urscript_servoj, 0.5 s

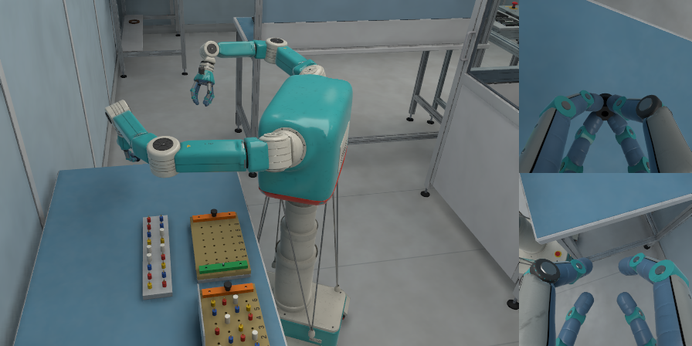R joints 74 67 -60 92 123 -73 72, 489 -208 180, -6 61 -79, 81 -44 -39, 38, tips 0 -25 123, 26 0 123, 0 26 123, -26 0 123. L joints 81 43 -64 67 -80 82 -51, 582 166 122, 0 -32 -95, 0 -95 32, 10, tips 0 11 123, 12 0 123, 0 -12 123, -12 0 123. Torso joints 404. Base. Camera -234 1427 1045, 23 -80 -56, -95 -30 4
servoj([1.2897, 1.1681, -1.0528, 1.6131, 2.1471, -1.2784, 1.2614]) # right
rq_move(179) # right
set_thumb([0.000, -0.025, 0.123]) # right
set_index([0.026, 0.000, 0.123]) # right
set_middle([0.000, 0.026, 0.123]) # right
set_ring([-0.026, 0.000, 0.123]) # right
servoj([1.4121, 0.7485, -1.1194, 1.1644, -1.3949, 1.4294, -0.8943]) # left
rq_move(234) # left
set_thumb([0.000, 0.011, 0.123]) # left
set_index([0.012, 0.000, 0.123]) # left
set_middle([0.000, -0.012, 0.123]) # left
set_ring([-0.012, 0.000, 0.123]) # left
set_torso([0.404])
set_base([0.000, 0.000, 0.0000])

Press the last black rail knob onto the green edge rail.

servoj([1.1300, 1.0050, -0.9382, 1.5990, 2.3004, -1.0414, 1.1988]) # right
set_index([0.025, 0.000, 0.123]) # right
set_middle([0.000, 0.025, 0.123]) # right
set_ring([-0.025, 0.000, 0.123]) # right
servoj([1.2867, 0.9142, -0.9196, 1.3863, -1.1844, 1.3300, -0.8820]) # left
rq_move(255) # left
set_thumb([0.000, 0.002, 0.118]) # left
set_index([0.000, 0.000, 0.117]) # left
set_middle([0.000, 0.000, 0.116]) # left
set_ring([0.000, 0.000, 0.116]) # left
set_base([0.000, 0.000, -0.0006])
